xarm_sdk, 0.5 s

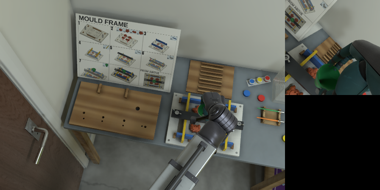R 657 -236 141, 0 0 -100, 99 17 0, 46, tips 15 14 122, 24 76 123, 7 76 123, -8 28 65, -17 31 56. Base. Camera 165 -93 1318, 40 8 -92, 18 -98 -1
arm.set_servo_cartesian([657.4, -236.3, 141.1, 179.9, -0.1, 99.6])
arm.set_gripper_position(421)
arm.move_thumb(14.7, 14.4, 122.1)
arm.move_index(24.4, 75.6, 123.1)
arm.move_middle(7.0, 75.5, 122.7)
arm.move_ring(-8.1, 28.5, 64.7)
arm.move_little(-16.6, 30.7, 56.2)
base.move(0.0, 0.0, 0.0)

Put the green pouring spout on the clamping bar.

arm.set_servo_cartesian([656.9, -259.7, 117.4, 180.0, 0.1, 99.5])
arm.set_gripper_position(286)
arm.move_thumb(16.1, 34.3, 118.0)
arm.move_index(22.9, 64.3, 121.1)
arm.move_middle(6.7, 65.4, 119.8)
arm.move_ring(-8.3, 28.6, 62.9)
arm.move_little(-16.5, 31.0, 57.6)
base.move(-0.1, 0.0, 0.0)
